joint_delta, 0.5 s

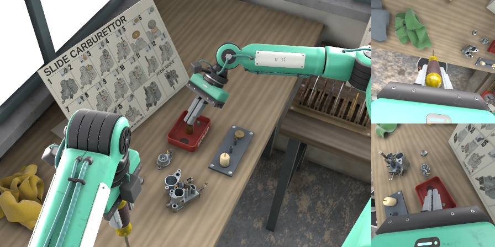R joints 80 56 -82 87 -58 63 -60, 662 -253 64, 11 70 -71, 99 -15 1, 2. L joints 124 41 -90 103 124 -106 80, 483 180 333, -5 -1 -100, 24 -97 0, 31. Torso joints 499. Base. Camera 139 433 1053, 40 -51 -76, -79 -61 -1

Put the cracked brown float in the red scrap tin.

R499501500501500500499520 L500500500500500500500469 B500500500
